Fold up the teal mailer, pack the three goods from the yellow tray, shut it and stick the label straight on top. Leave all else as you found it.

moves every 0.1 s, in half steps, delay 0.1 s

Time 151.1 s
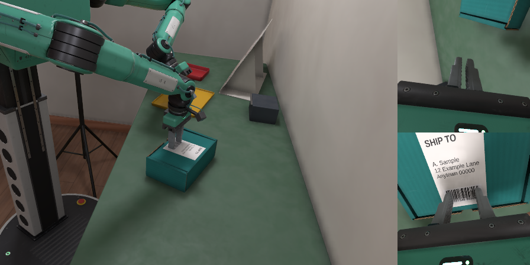C533 R498663478500600500454500411039e438565421 L509641522566567466440574531008e482578629

R606486445e514536546
R579510460e510546547
R532528482e504538534
R507522494
hold
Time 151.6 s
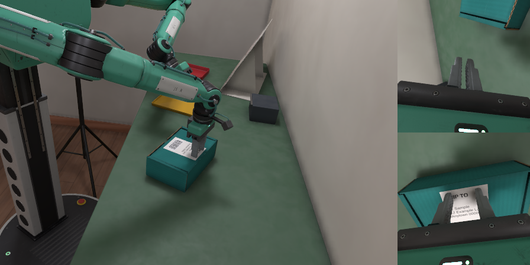C533 R516663469500600500454500411039e440571428 L509641522566567466440574531008e482578629

hold
hold
hold
hold
R495504497 L498498499500500500540
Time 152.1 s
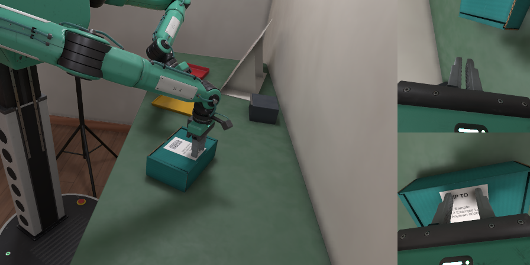C533 R516663469500600500454500411039e440572429 L509641522566567466440574531008e482578629

R493468496 L498498499500500500540
R484428487 L498498499500500500540
R453420470e481428433 L496496499500500500538
R420438452
R404456439
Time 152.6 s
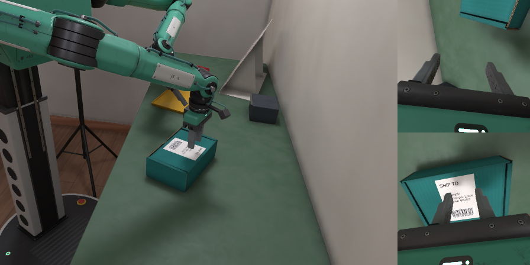C533 R510651464500600500454500411039e438562420 L510641522565567466440574530080e482578629

R402464436500500502540e448450408
R403468435e447452419
R404468437e439456420
R404468437e434460424
R404468437e428462427
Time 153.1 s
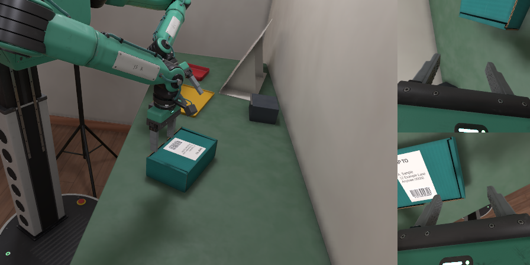C533 R485642447500600500454500411079e423547395 L509641522565567466440574530080e482578629

R414472443e433470438
R429478454e443478452
R458488473
R484496494
hold
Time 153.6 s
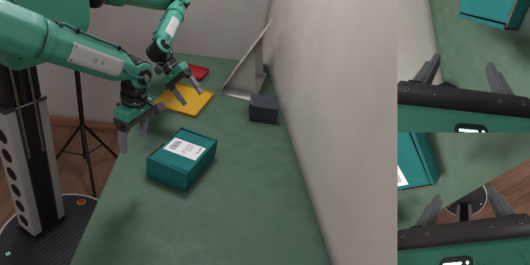C533 R468636436500600500454500411079e406539380 L509641522566567466440574531080e482578629

hold
hold
hold
R495498497 L493498498
R495498495 L493498498
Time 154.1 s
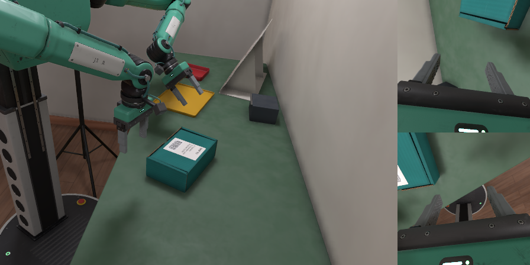C533 R468636436500600500454500411079e406539380 L509641522566567466440574530080e482578629

hold
hold
hold
hold
hold
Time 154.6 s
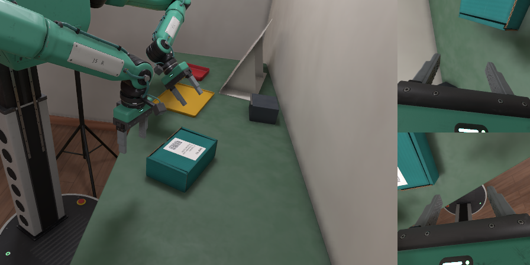C533 R468636436500600500454500411079e406539380 L509641522566567466440574530080e482578629

hold
hold
hold
hold
hold
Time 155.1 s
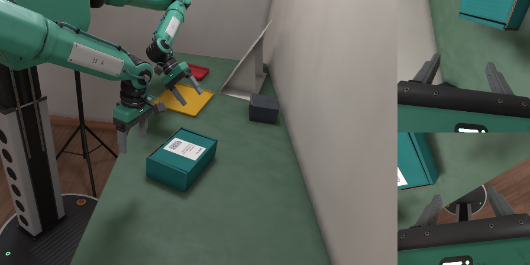C533 R468636436500600500454500411079e406539380 L509641522566567466440574530080e482578629

done
